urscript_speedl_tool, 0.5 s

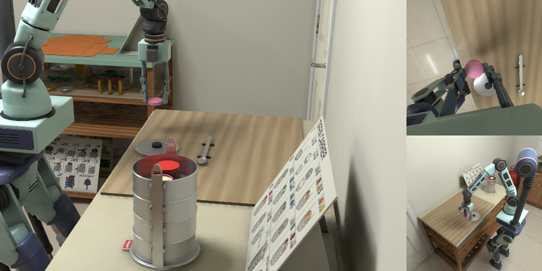R -145 566 1817, 0 100 0, 99 0 -13, 50. Base. Camera 1552, 1 36 93, 100 -2 0

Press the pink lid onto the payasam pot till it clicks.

speedl(in_tool([-0.267, 0.052, -0.080, 0.00, 0.00, 0.00]), a=5)
rq_move(182)
set_base([0.000, 0.000, 0.000])
